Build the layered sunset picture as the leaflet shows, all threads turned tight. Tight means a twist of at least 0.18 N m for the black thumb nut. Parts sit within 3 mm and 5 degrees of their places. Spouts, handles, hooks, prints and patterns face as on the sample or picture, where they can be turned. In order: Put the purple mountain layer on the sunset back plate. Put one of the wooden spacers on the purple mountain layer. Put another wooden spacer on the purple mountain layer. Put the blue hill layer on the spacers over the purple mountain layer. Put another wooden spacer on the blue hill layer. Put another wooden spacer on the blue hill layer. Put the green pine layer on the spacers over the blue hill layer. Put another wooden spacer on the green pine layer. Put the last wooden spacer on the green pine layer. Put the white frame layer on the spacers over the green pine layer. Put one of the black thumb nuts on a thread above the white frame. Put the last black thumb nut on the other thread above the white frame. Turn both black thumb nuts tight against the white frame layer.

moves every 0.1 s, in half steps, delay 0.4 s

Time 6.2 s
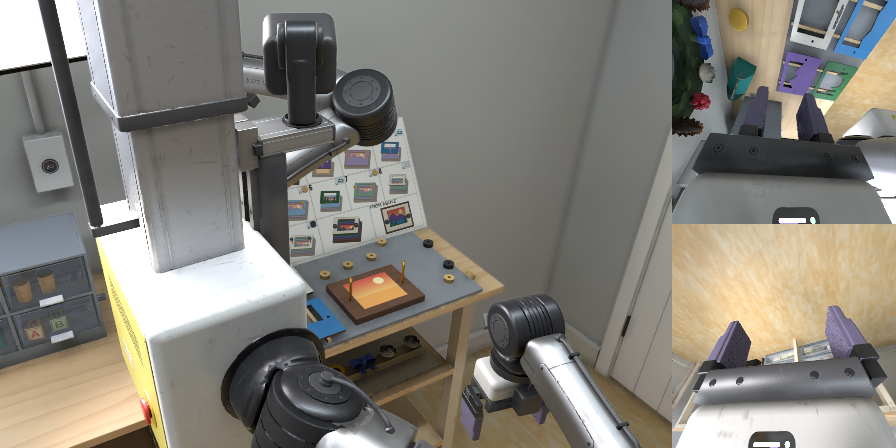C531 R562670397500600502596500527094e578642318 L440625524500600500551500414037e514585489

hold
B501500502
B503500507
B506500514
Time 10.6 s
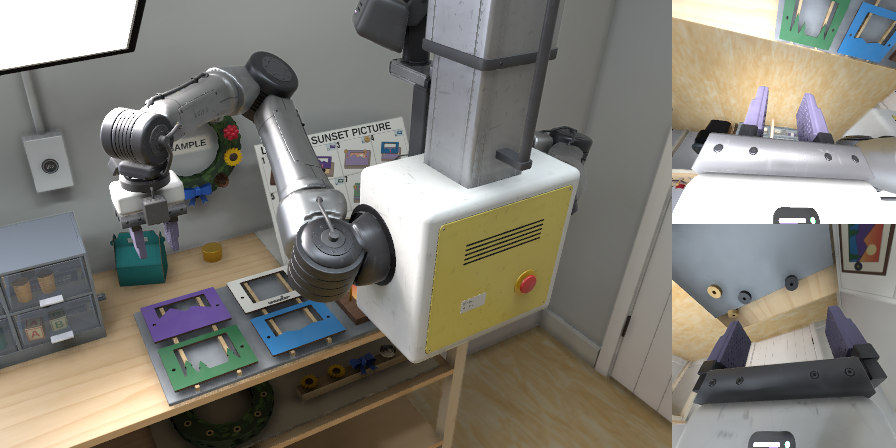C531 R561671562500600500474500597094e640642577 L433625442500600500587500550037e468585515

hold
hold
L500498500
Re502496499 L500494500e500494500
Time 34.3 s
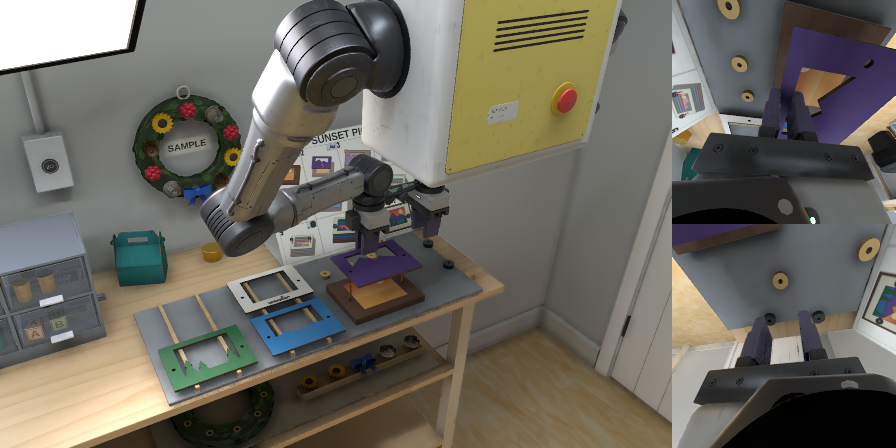C531 R554679544500600500452500588036e629606562 L519680525500600500548500412013e460628469

L500512500
L500512500
L500510500
L500510500
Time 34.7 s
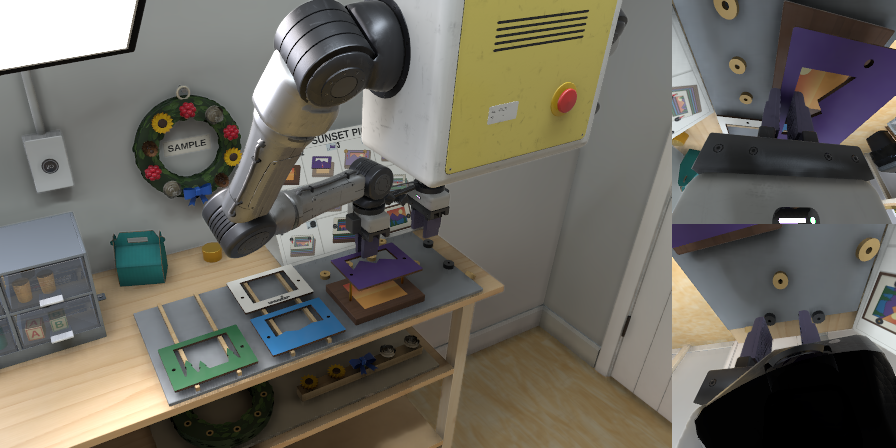C531 R554679544500600500452500588036e629606562 L519682525500600500548500413013e460629469

L500512500
L500512500
L500510500
L499510498
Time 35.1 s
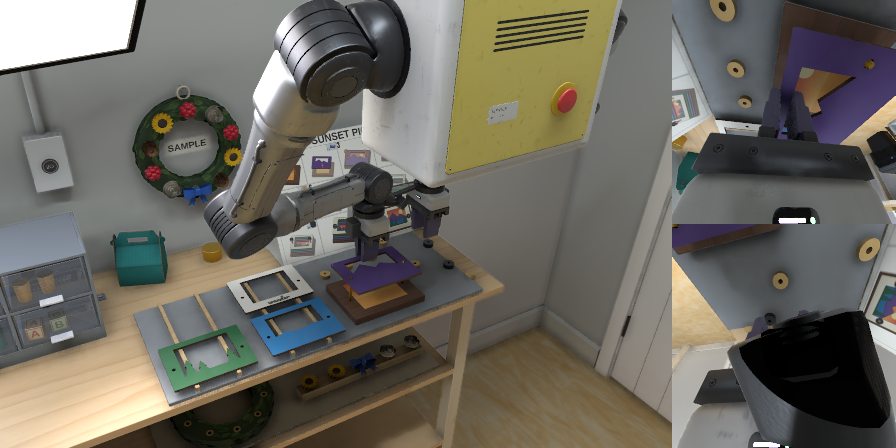C531 R554679544500600500452500588036e629606562 L519684525500600500548500412013e461629469

L499510498
L500510500
L501510502
L500510500
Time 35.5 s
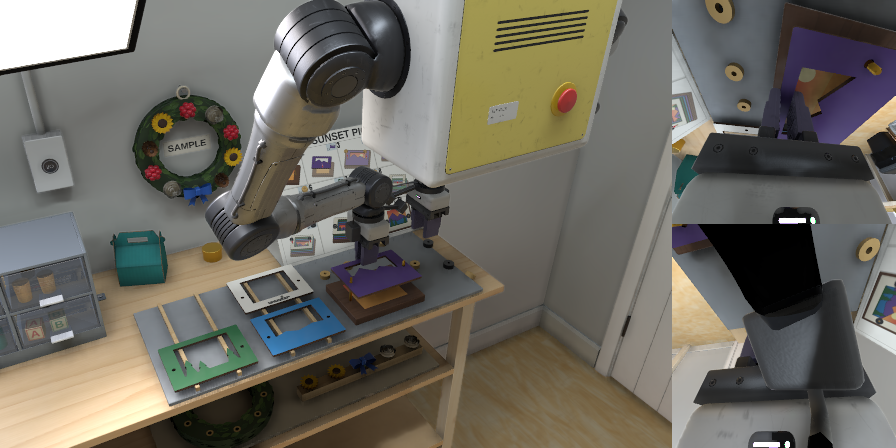C531 R554679544500600500452500588036e629606562 L519687525500600500548500412013e462629468

L500512500
L500512500
L500510500
L500510500
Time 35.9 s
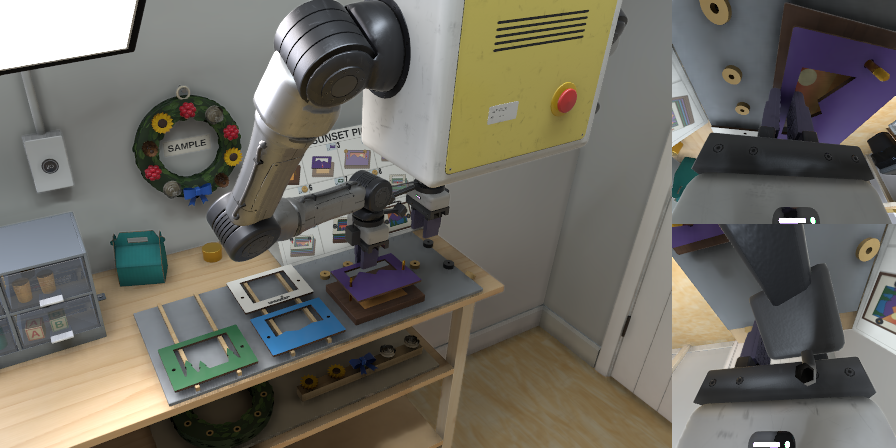C531 R554679544500600500452500588036e629606562 L519689525500600500548500412013e462630468

L500510500
L500510500
L500510500
L500510500
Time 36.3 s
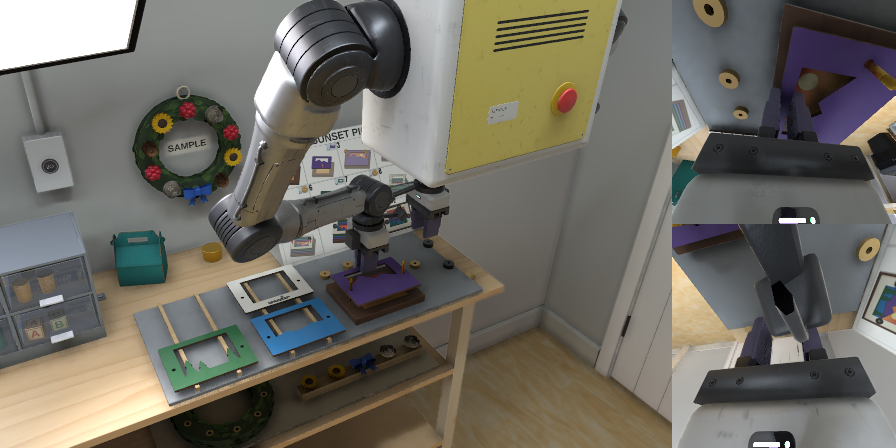C531 R554679544500600500452500588036e629606562 L519692525500600500548500413013e463630468

L500510500
L500512500
L500512500
L502508499e499498504
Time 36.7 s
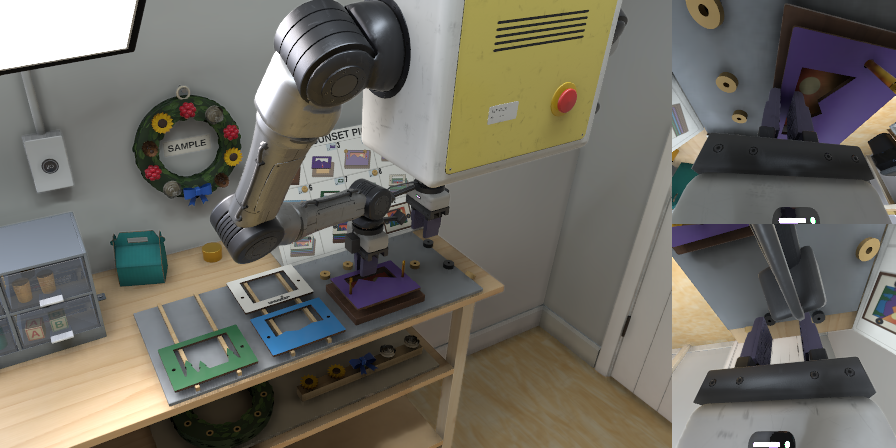C531 R554679544500600500452500588036e629606562 L519694525500600500548500412013e464631468

L500504500
hold
hold
hold
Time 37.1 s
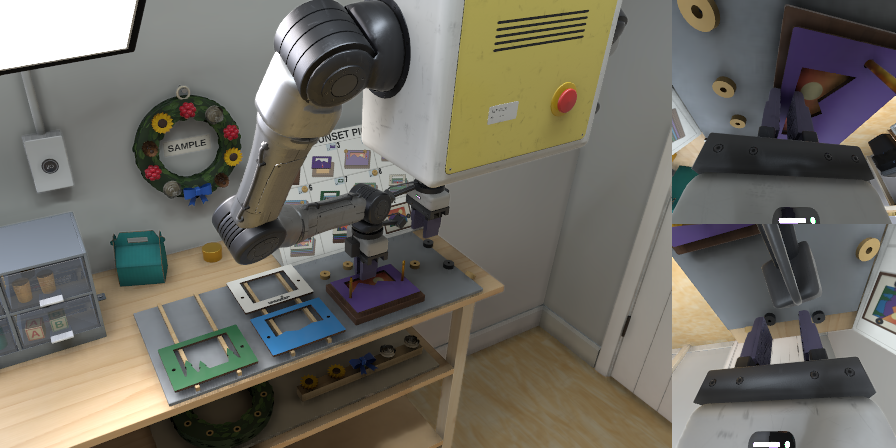C531 R554679544500600500452500588036e629606562 L519697525500600500548500412013e465631467

L500502500500500500510
L500502500500500500508
hold
hold
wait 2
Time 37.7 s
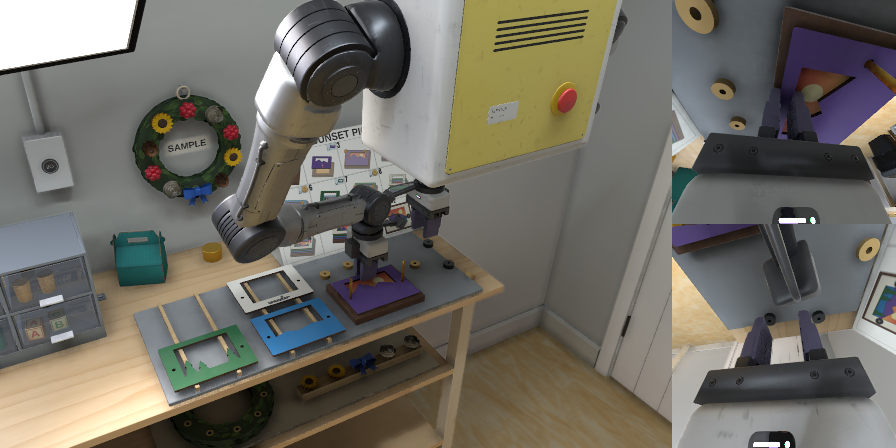C531 R554679544500600500452500588036e629606562 L519697525500600500548500412013e464631468

R497502499 L500496500
R488512491 L500486500
R480528486 L497476499
R480548486 L491472493
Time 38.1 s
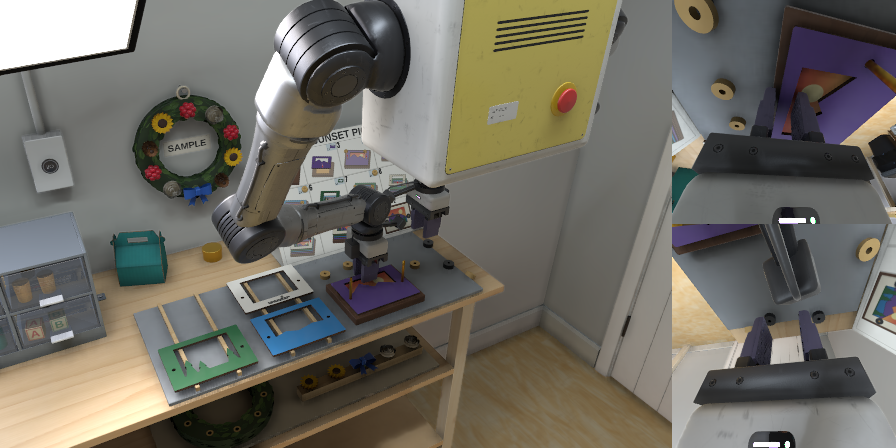C531 R554679544500600500452500588036e629606562 L519697525500600500548500412023e464631468

R486558492 L477474485
R494550496 L452486468
R497532499 L430496453
R499514498 L417500441
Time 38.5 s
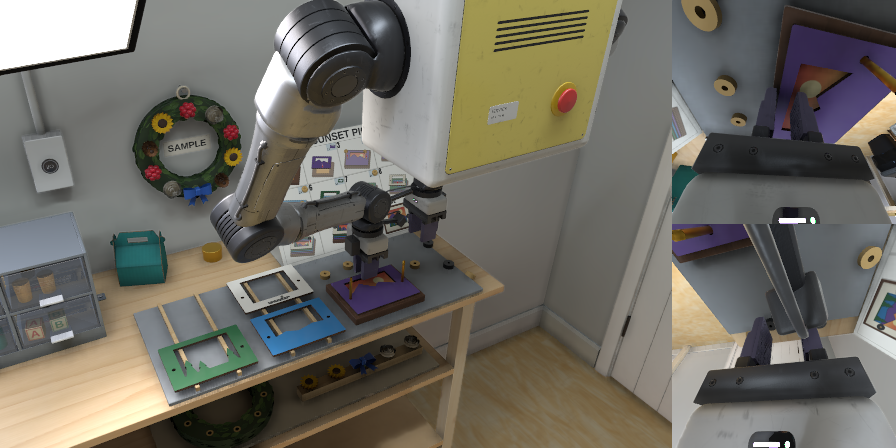C531 R551683542500600500452500588036e625610560 L519694525500600500548500412021e462630467

L412500439
L409500437
L409500437
L412500440
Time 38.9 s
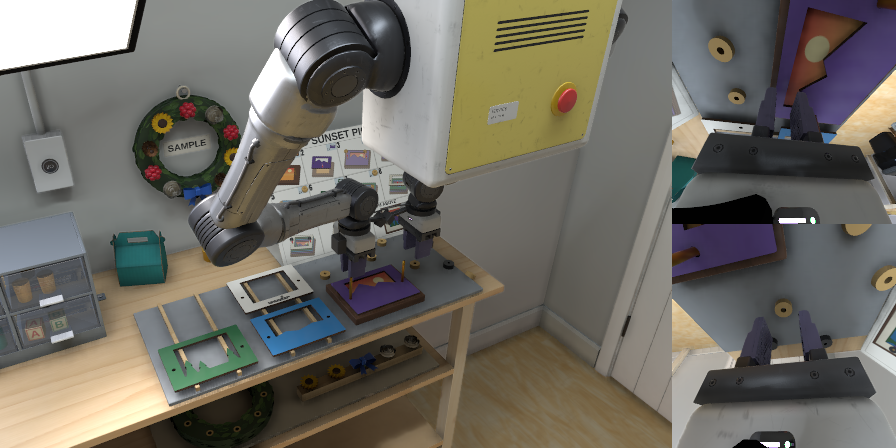C531 R550692542500600500452500588036e623613558 L510691518500600500548500412021e454628461

L421500446
L443500459
L465502474
R501500502 L486502490
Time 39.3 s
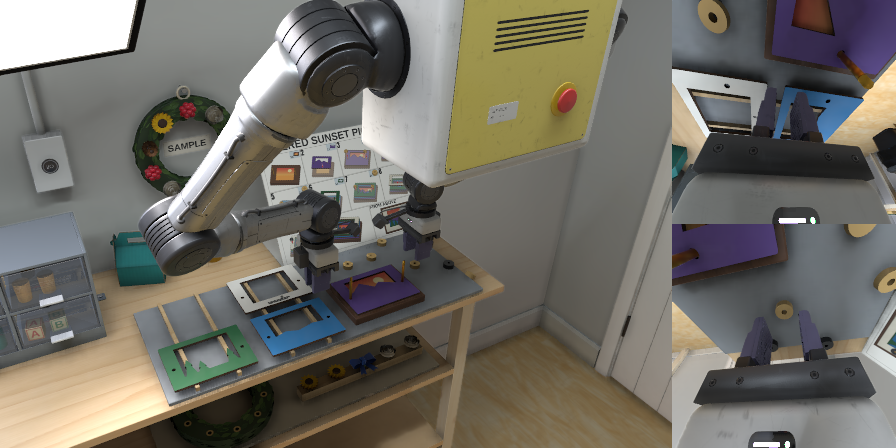C531 R550693541500600500452500588036e623613558 L490691505500600500548500412021e439622445

L495500498
hold
hold
R500508500
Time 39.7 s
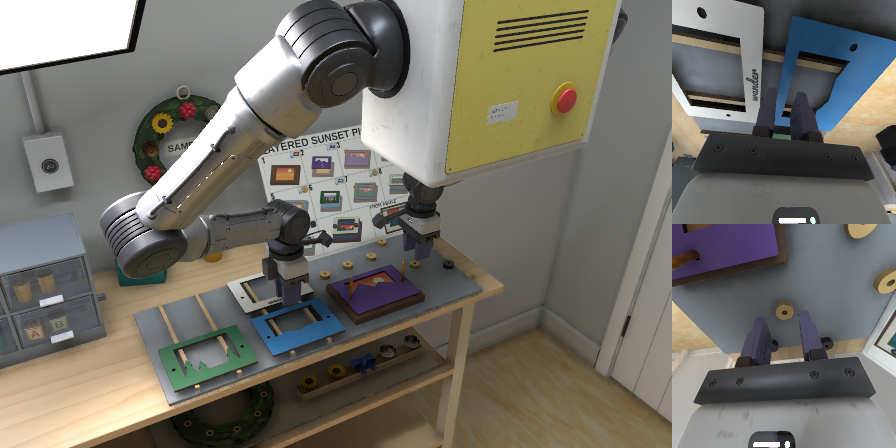C531 R550693541500600500452500588036e623613558 L477691496500600500548500412021e431615435

R500516500497500499500
R500524500
R498528501
R500526500
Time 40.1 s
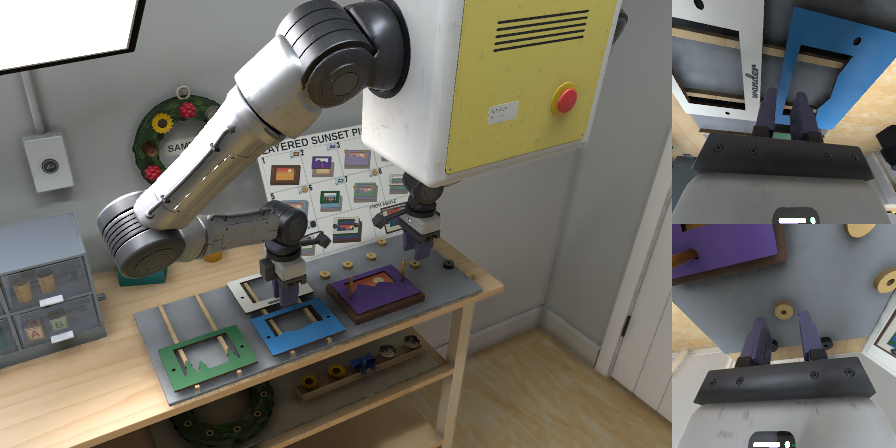C531 R550693541500600500452500588036e623613558 L476691495500600500548500412021e430615434

R500524500
R501518502
R500512500
hold
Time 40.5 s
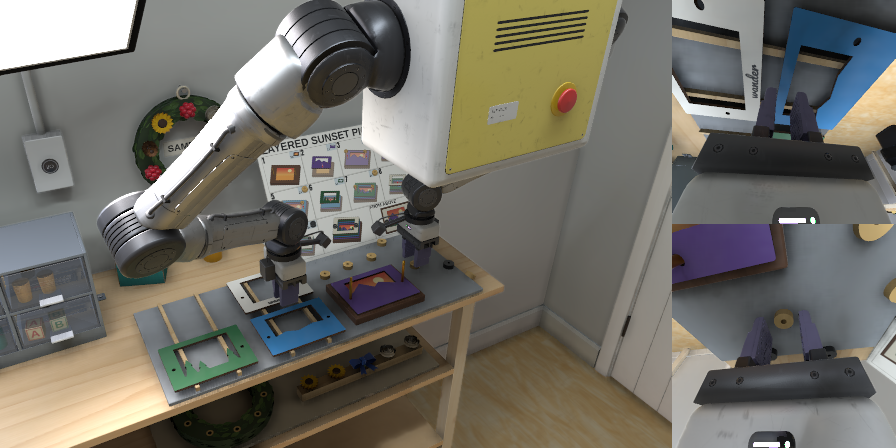C531 R550698541501600499452501588036e621615557 L476691495500600500548500412021e430615435

hold
hold
R500500500500500500464
hold
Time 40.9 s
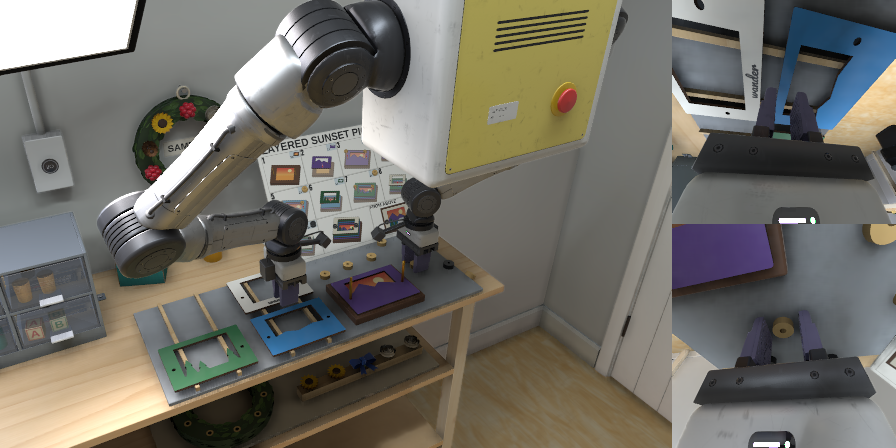C531 R550702542500600499452501588036e620616556 L476691495500600500548500412021e430615435

hold
hold
hold
hold
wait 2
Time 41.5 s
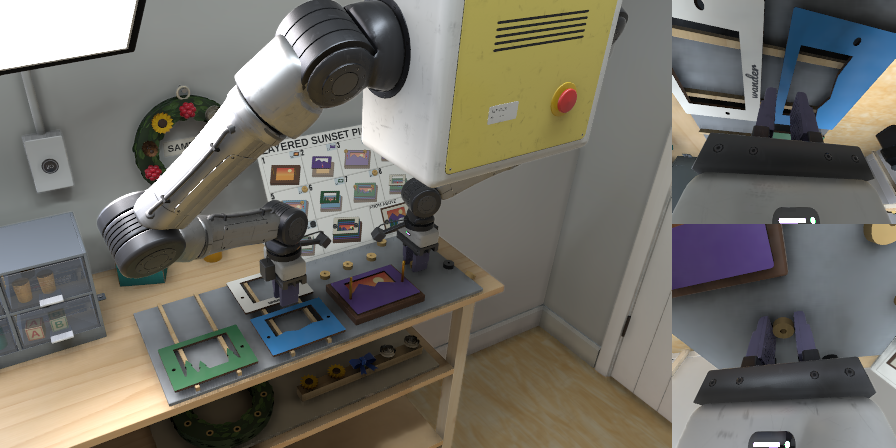C531 R550702542500600499452501588023e620616556 L476691495500600500548500412021e430615435

R499488498
R497472497
R484450487
R467432469
R447424449e461502510
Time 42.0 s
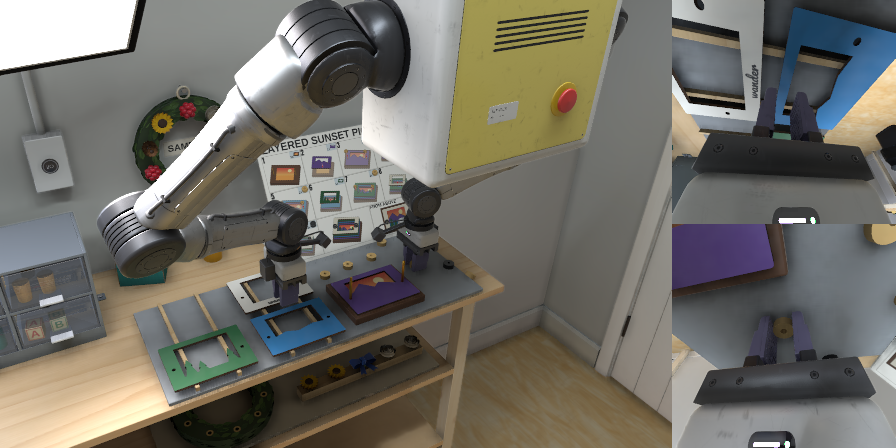C531 R550701541500600499452501588022e620616556 L476691495500600500548500412021e430615435

R431428434e439512503
R424446426e424524490
R423468424
R423488424
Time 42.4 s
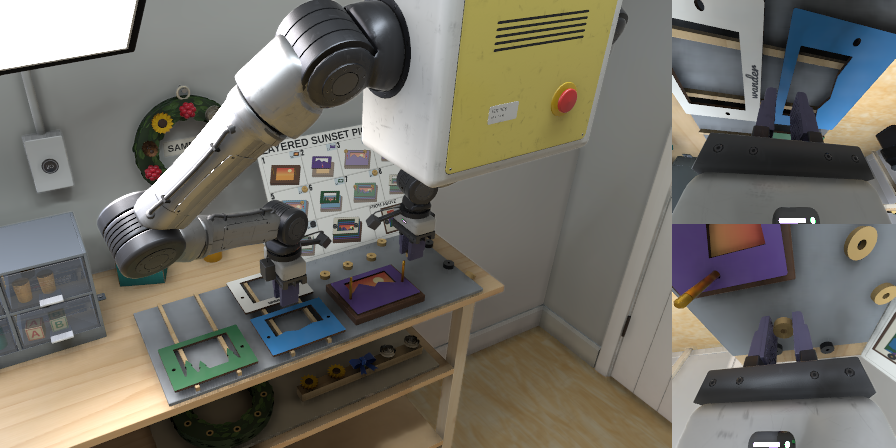C531 R545689537500600499452501588022e620615557 L477691495500600500548500412021e430615435

R423498424
R425500427501500502500
R431500434
R450500450
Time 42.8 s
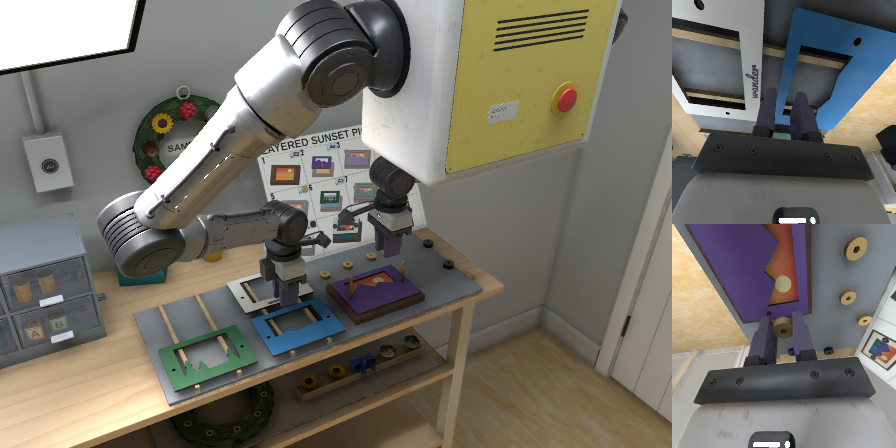C531 R529679521500600499452501588022e604620556 L476691495500600500548500412021e430615435

R469498469
R486500486
hold
R500500500
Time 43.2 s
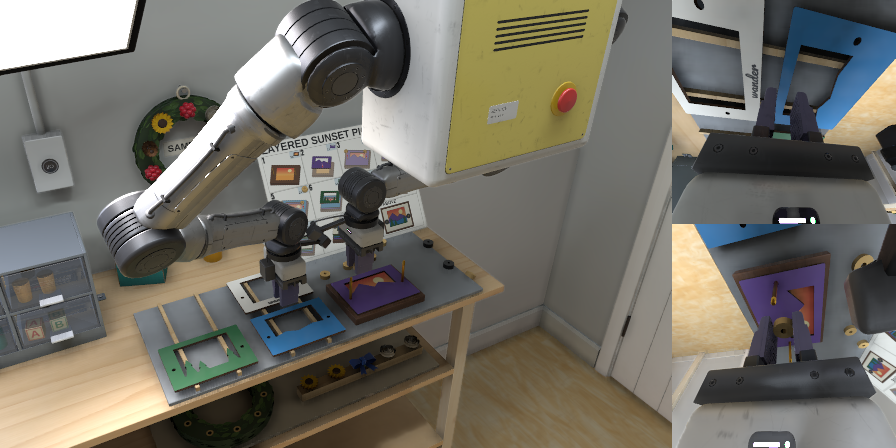C531 R513679505500600500452500588022e586626546 L476691495500600500548500412021e430615435

hold
hold
hold
hold
R500502500
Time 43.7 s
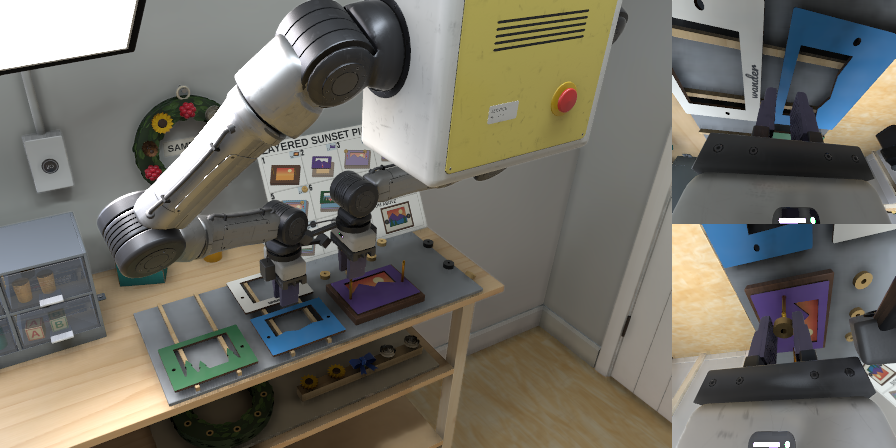C531 R510679503500600500452500588022e582627543 L477691495500600500548500412021e430615435

R500506500
R502510499502500499500
R502510499
R500510500
R500512500
R500512500
R500512500
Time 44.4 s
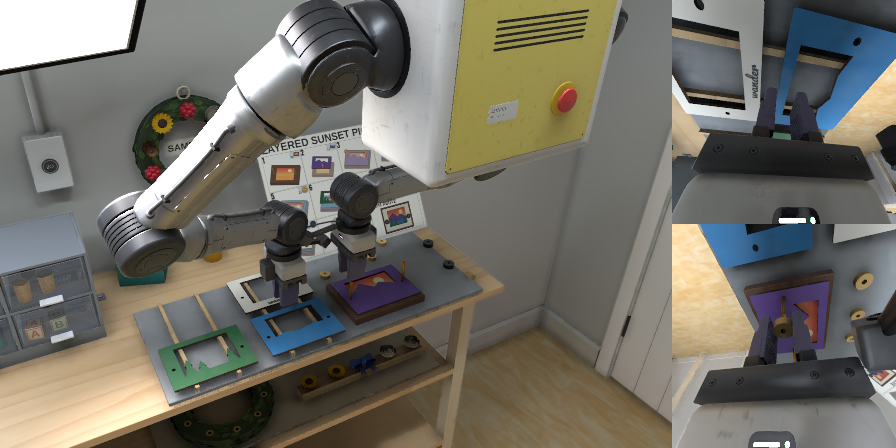C531 R511680503500600500452500588022e582627542 L476691495500600500548500412021e430615435

R500510500
R500510500
R500512500
R500512500
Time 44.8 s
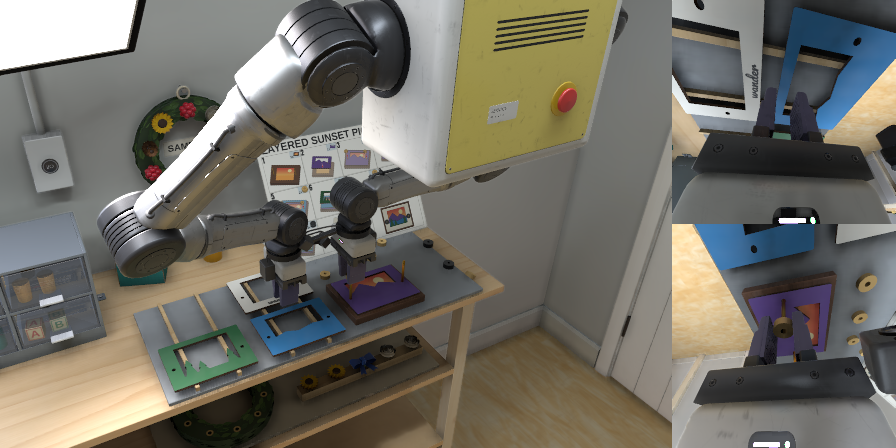C531 R511683503500600500452500588022e582628542 L476691495500600500548500412021e430615435

R500510500
R500510500
R500510500
R500510500
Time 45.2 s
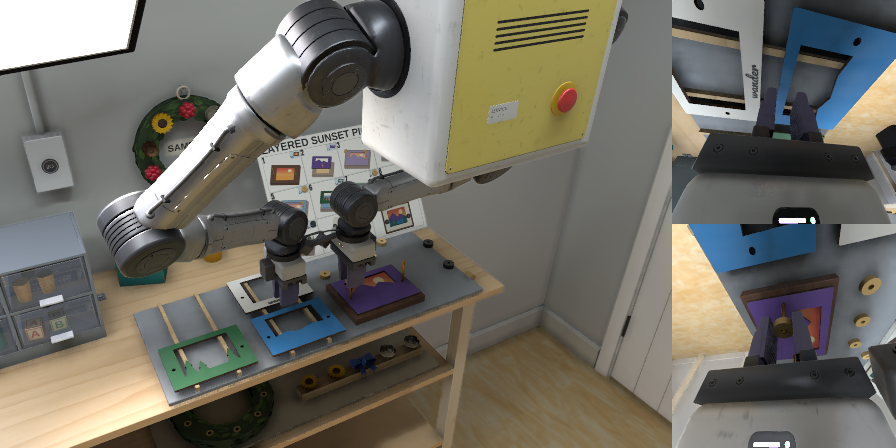C531 R511685503500600500452500588022e582628541 L476691495500600500548500412021e430615435

R500512500
R500512500
R500510500
R500510500
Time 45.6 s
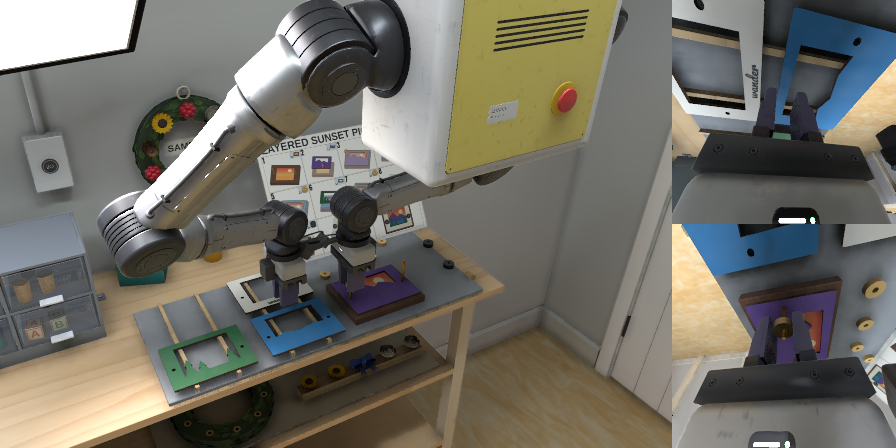C531 R511687503500600500452500588022e582629540 L476691495500600500548500412021e430615435

R500512500
R500512500
R500510500
R500510500
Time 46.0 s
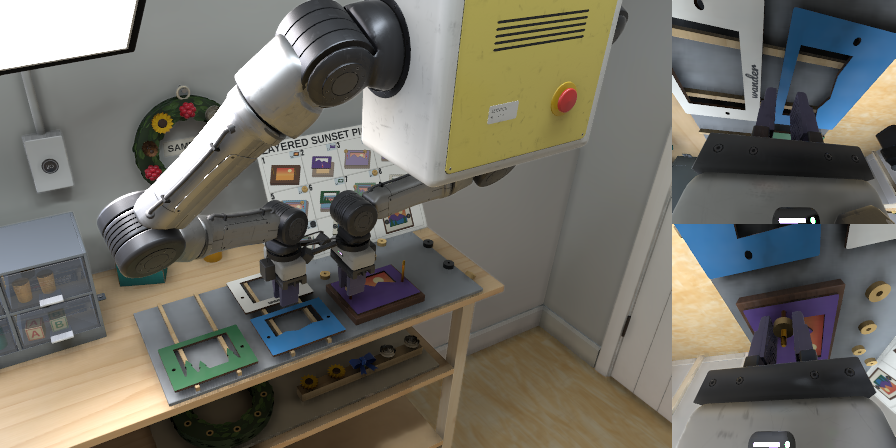C531 R511690503500600500452500588022e582629539 L476691495500600500548500412021e430615435

R500512500
R500512500
R500510500
R500510500
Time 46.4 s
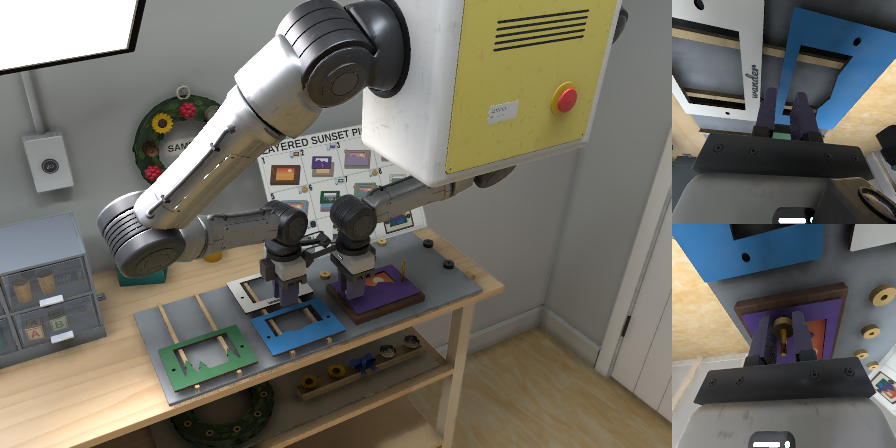C531 R511692503500600500452500588022e582630539 L476691495500600500548500412021e430615435

R500508500
hold
hold
R500500500500500500514
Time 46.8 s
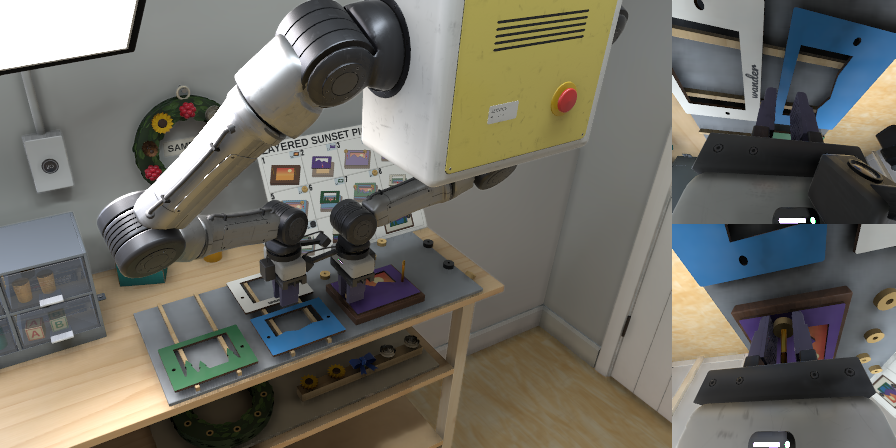C531 R511695503500600500452500588022e582630538 L476691495500600500548500412021e430615435

hold
hold
hold
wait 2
R500498500
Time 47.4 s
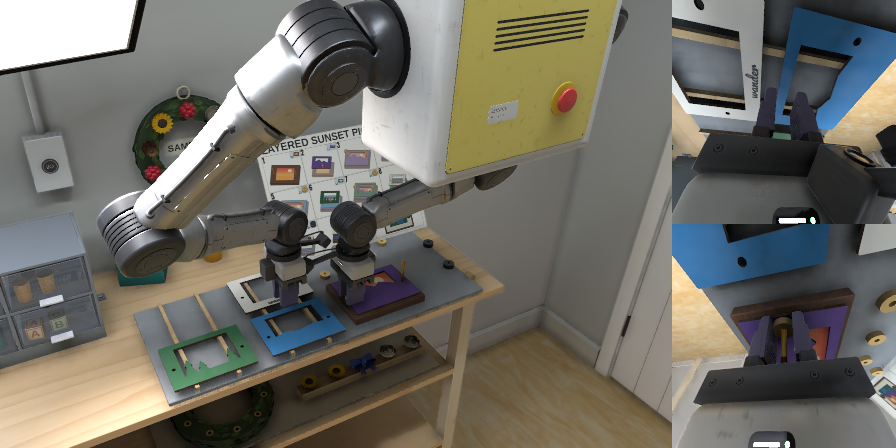C531 R511696503500600500452500588022e582630538 L476691495500600500548500412021e430615435

R500488500
R500474500e497492514
R500450500
R499430503
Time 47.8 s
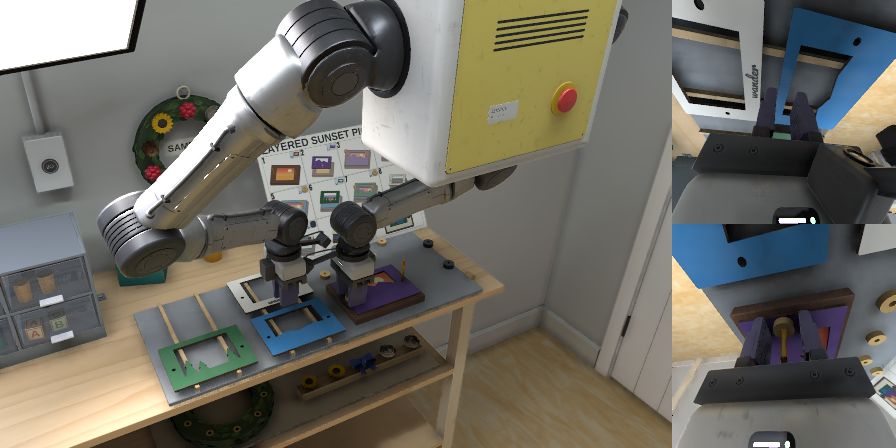C531 R511696503500600500452500588036e582630538 L476691495500600500548500412021e430615435

R495426510
R489434521
R476458545
R465484568
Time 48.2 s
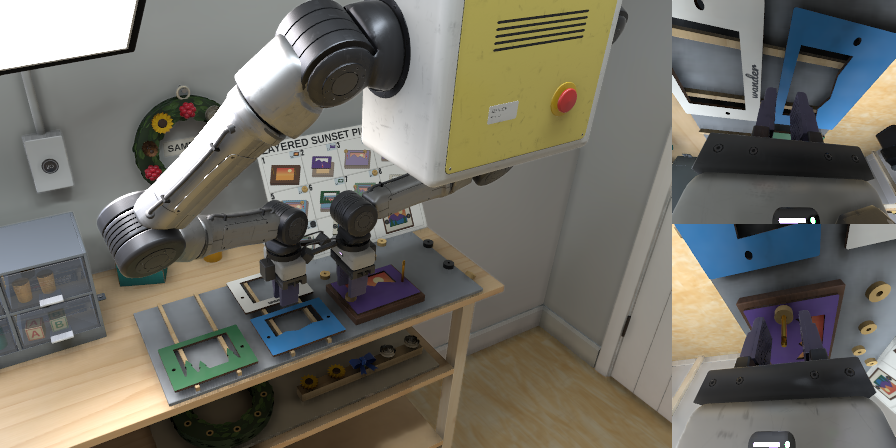C531 R511688503500600500452500588036e582629540 L476691495500600500548500412021e430615435

R457514586
R454540589498500501500
R460560578
R471570560
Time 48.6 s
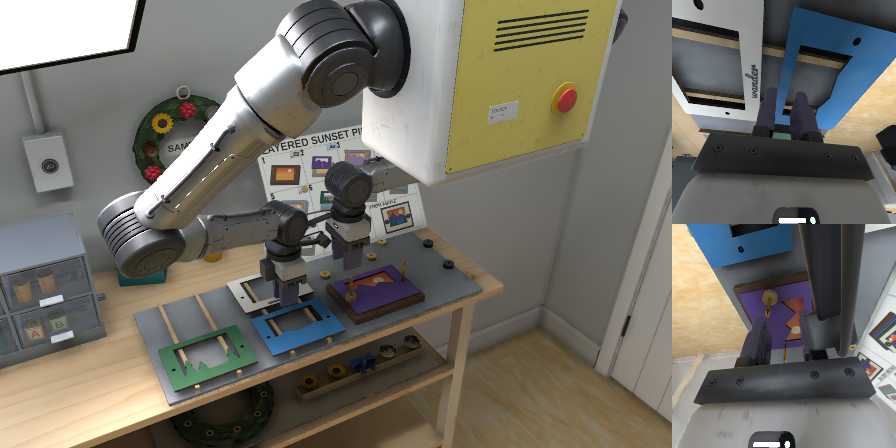C531 R507676510500600500452500588036e580625546 L476691495500600500548500412021e430615435

R484558531
R493538511
R498518501
hold
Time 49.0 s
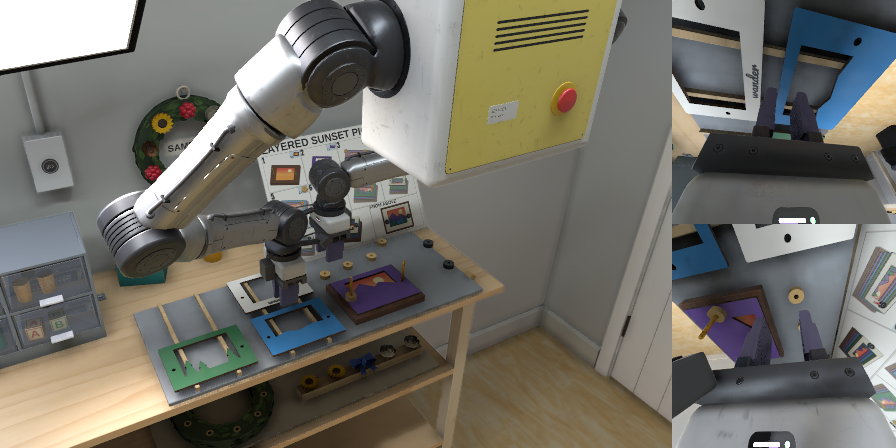C531 R498686528500600499452501588036e576622549 L476691495500600500548500412021e430615435

hold
hold
hold
hold
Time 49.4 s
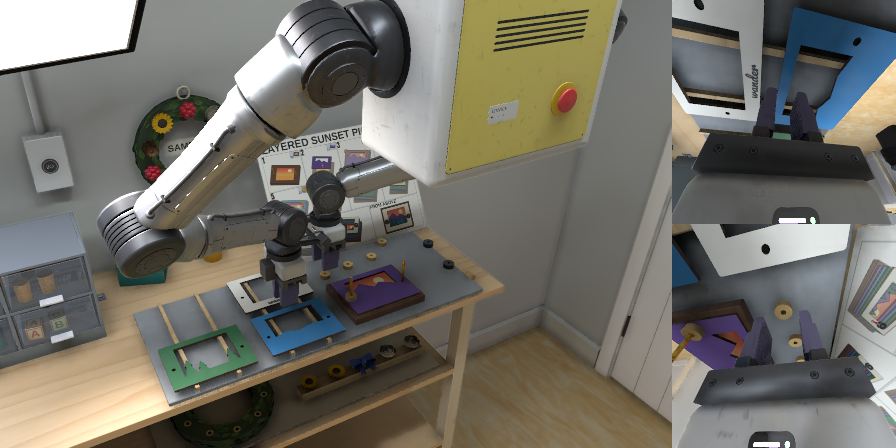C531 R496693530500600500452500588036e573622546 L476691495500600500548500412021e430615435

hold
R500508500 L500508500
R500516500 L500516500
R502524499 L502522499500502500500
R502528499 L502526499
R500528500 L500528500
R500524500 L500524500e505504507
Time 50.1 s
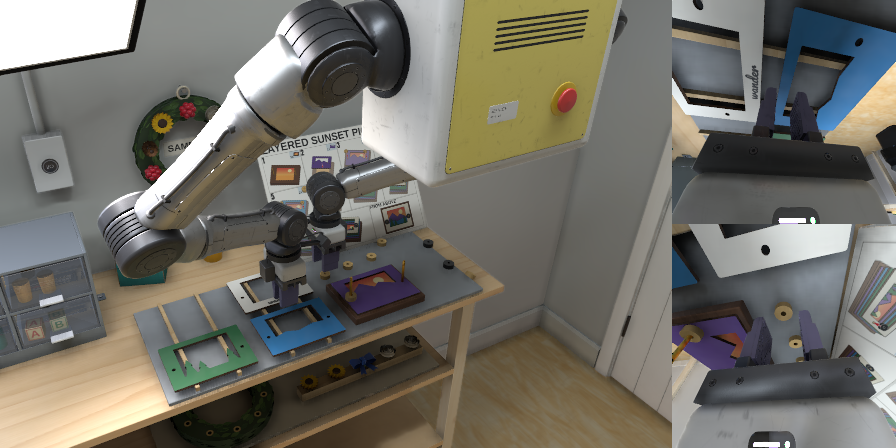C531 R496694530500600500452500588036e573623546 L476692495500600500548500413021e431615435

R500518500 L500518500
R500512500 L500512500
L500506500
hold
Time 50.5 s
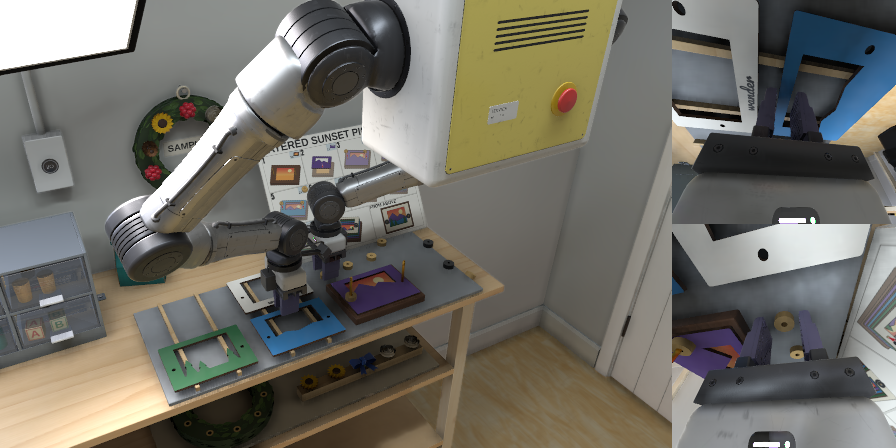C531 R496700530500600500452500588036e572624543 L477698495500600500548500412021e433617435

hold
L500500500
R500500500500500500464 L500500500501500502479
hold
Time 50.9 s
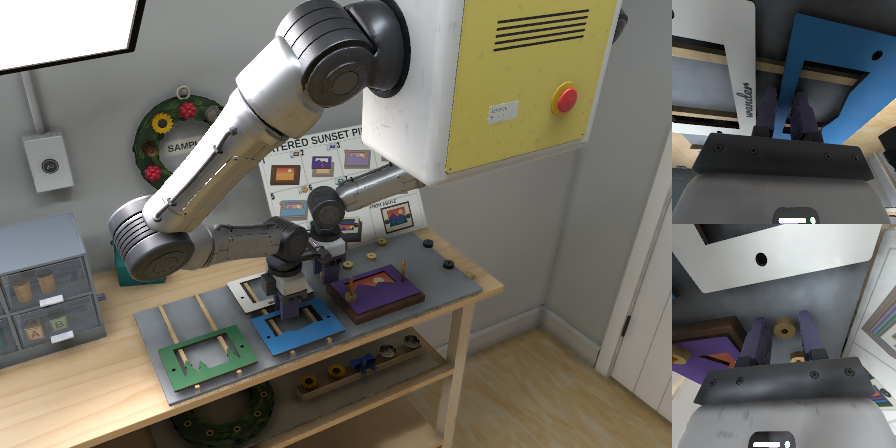C531 R496702530500600500452500588036e571624542 L477700495500600500548500412021e433617436

L500500500500500500500
L500500500
hold
hold
hold
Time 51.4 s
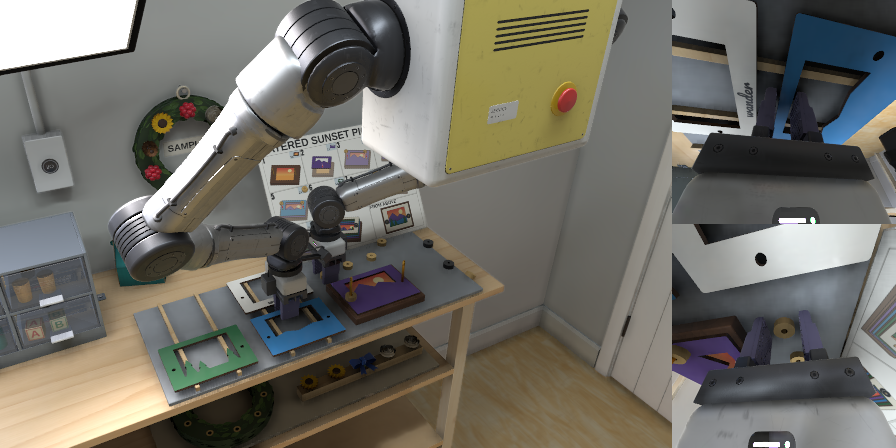C531 R496702530500600500452500588036e571624542 L477700495499600500548500412021e433617436

hold
R500488500 L500488500
R504472499 L500472500
R522448496e529488532 L500448500
R547428489 L503430501
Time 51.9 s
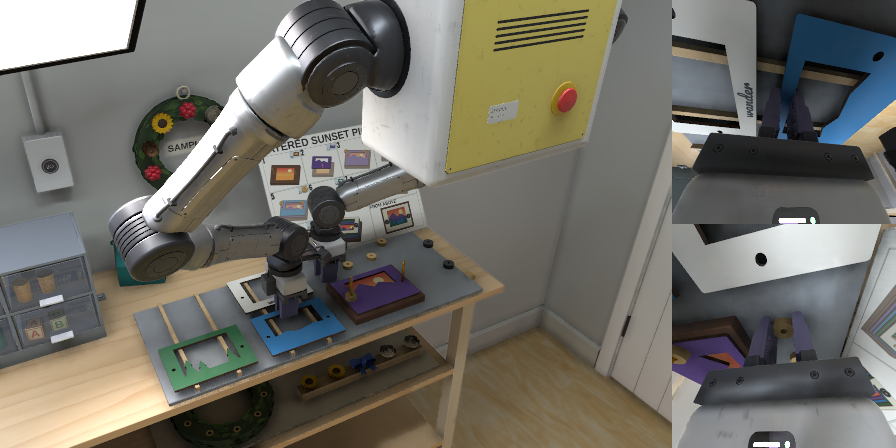C531 R496702530500600500452500588022e571624542 L477700495499600500548500412013e433617436

R574422481 L508428510
R595428474 L518438519
R609450471 L535460538
R609472473 L547480553
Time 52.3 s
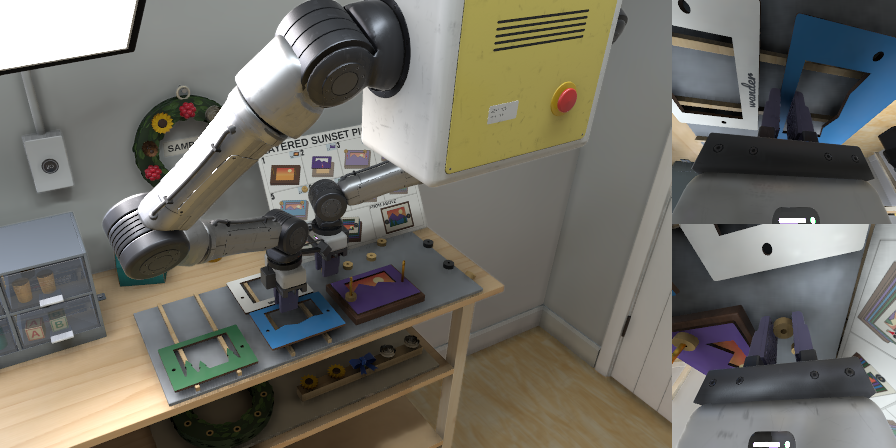C531 R498695529500600500452500588022e574623546 L477694495499600500548501412013e431615435

R607490472 L543494548
R597498473 L529498532
R571500478 L514502514
R545502488
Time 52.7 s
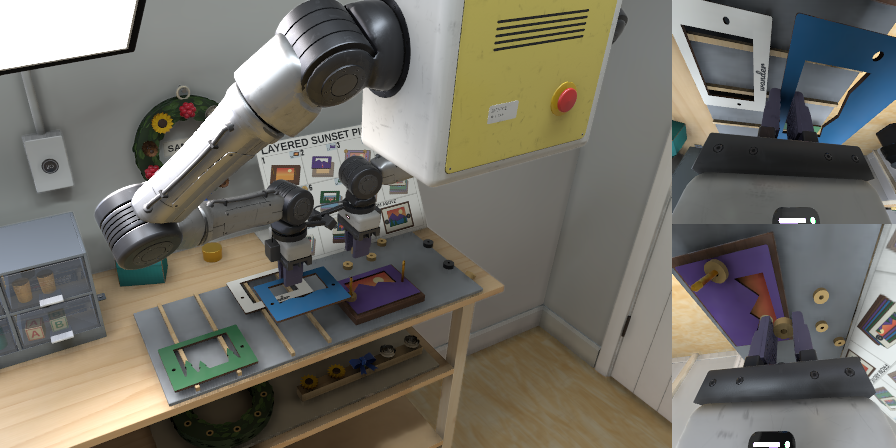C531 R517681525499600500452500588022e593621553 L480681500499600500548500412013e430614439

R519502495
R506500498
hold
hold
